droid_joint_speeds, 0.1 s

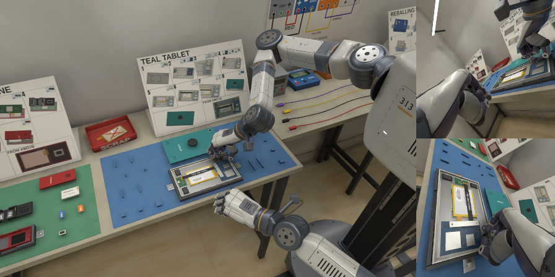R joints 60 71 -86 126 28 -81 101, 462 -342 14, 2 -1 -100, 81 -58 3, 2, tips 17 35 107, 18 59 108, 7 44 74, -10 40 66, -21 39 59. L joints 48 20 -73 94 -161 17 -147, 551 -147 54, 34 -54 -76, -41 65 -64, 0, tips 21 -44 80, 18 -48 124, 6 -43 74, -10 -41 66, -22 -39 60. Torso joints 655. Base. Camera 768 273 772, -28 -67 -69, -92 39 0

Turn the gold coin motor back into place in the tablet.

[-0.04, -0.02, -0.02, -0.03, -0.05, 0.03, 0.02, 0.98, 0.000, 0.000, 0.000, 0.000, 0.000, 0.000, 0.000, 0.000, 0.000, 0.000, 0.000, 0.000, 0.000, 0.000, 0.000, 0.00, 0.00, 0.00, 0.00, 0.00, 0.00, 0.00, 1.00, 0.000, 0.000, 0.000, 0.000, 0.000, 0.000, 0.000, 0.000, 0.000, 0.000, 0.000, 0.000, 0.000, 0.000, 0.000, 0.000, 0.000, 0.000, 0.00]
